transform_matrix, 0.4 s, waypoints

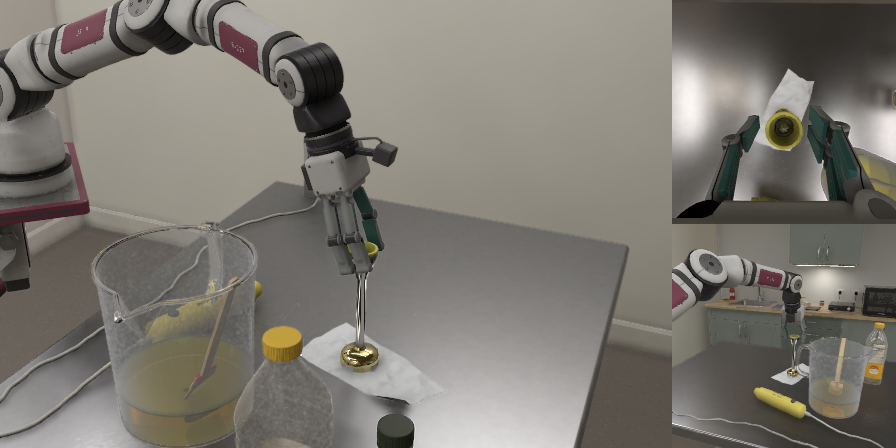R 645 -658 1072, 23 -25 -94, -71 -70 1, 62. Camera 256 -1548 1569, 33 84 -43, 93 -36 1
matrix: 0.662 -0.714 0.229 0.645 -0.670 -0.700 -0.248 -0.658 0.337 0.010 -0.941 1.072; gripper: 0.062

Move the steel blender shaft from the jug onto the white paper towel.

matrix: 0.662 -0.714 0.229 0.643 -0.669 -0.701 -0.248 -0.655 0.337 0.011 -0.941 1.083; gripper: 0.067
